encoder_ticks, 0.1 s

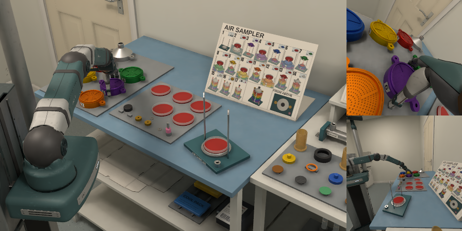R joints -93 73 46 24 0, 3 776 24, 0 0 -100, -5 100 0, 96, tips 15 -8 124, 21 114 118, 4 113 121. Torso joints 670. Base. Camera 609 -959 1085, -16 81 -56, 99 15 -6
989,2874,2571,2325,2048,96,15,-8,124,21,114,118,4,113,121,670,0,0,2048

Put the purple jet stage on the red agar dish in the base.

989,2875,2569,2326,2048,92,15,-2,126,21,112,120,4,112,121,670,0,0,2048
